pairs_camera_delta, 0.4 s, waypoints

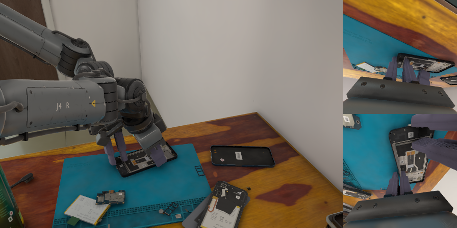R -32 109 736, 30 70 64, -48 -47 74, 9. L -132 109 739, 25 96 10, 88 -26 40, 19. Base. Camera 513, 0 -84 -54

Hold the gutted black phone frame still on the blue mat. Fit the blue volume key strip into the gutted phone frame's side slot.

R: position x=-3 y=-4 z=+5 rotation rx=+1.4 ry=+1.7 rz=-2.5 grip=+1 | L: position x=-1 y=+2 z=+2 rotation rx=+0.2 ry=-0.1 rz=+0.2 grip=-6 | base forward=+0 left=+0 turn_left=+0.0
